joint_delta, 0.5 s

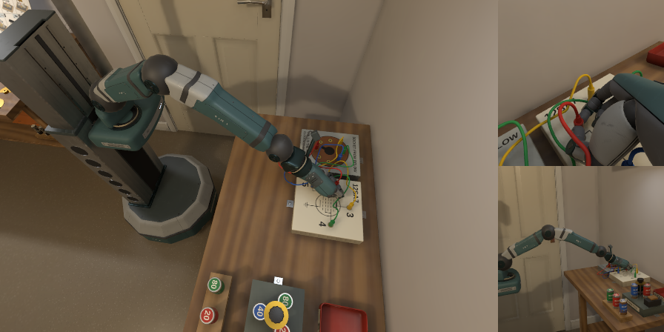R joints 15 54 66 7 60, 848 -176 854, 58 38 -72, 51 -86 -5, 0, tips 18 35 106, 18 57 109, 7 43 67. Torso joints 491. Base. Camera 675 -560 1556, -13 50 -85, 98 17 -5

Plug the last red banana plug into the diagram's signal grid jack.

R497505505494499500t504525483i506475480m500500497 B500500500
